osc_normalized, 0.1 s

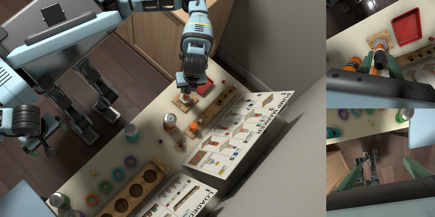R 333 -275 281, 0 0 -100, 0 -100 0, 110. L 514 237 121, 0 0 -100, 63 77 0, 37. Base. Camera 765 -255 1328, -21 28 -94, 74 67 3

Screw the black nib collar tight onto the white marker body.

[0.000, 0.000, 0.000, 0.000, 0.000, 0.000, -1.00, 0.000, 0.000, 0.000, 0.000, -0.001, 0.220, 0.33, 0.000, 0.000, 0.000]
